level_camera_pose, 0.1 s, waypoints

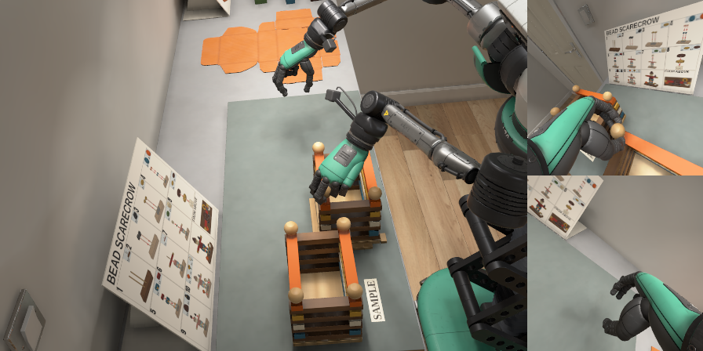R 5 863 1293, 0 100 -1, -100 0 -3, 44, tips 15 17 124, 24 76 125, 7 77 126, -10 40 66, -21 39 60. L 53 861 888, -19 97 16, 66 0 75, 22, tips 15 -28 124, 24 -65 125, 6 -65 125, -10 -43 56, -22 -42 51. Base. Camera 1886, -6 67 74, 100 10 0
R501716573500600499400500497044t500500500i500500500m500500500r500500500l500500500 L513715472481597516566500575022t500500500i500500500m500500500r500500500l500500500 B500500500

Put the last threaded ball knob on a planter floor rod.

Rm500499499l500500499 L513716472481597516566500575008t501485496i499507498m500507497r500501500
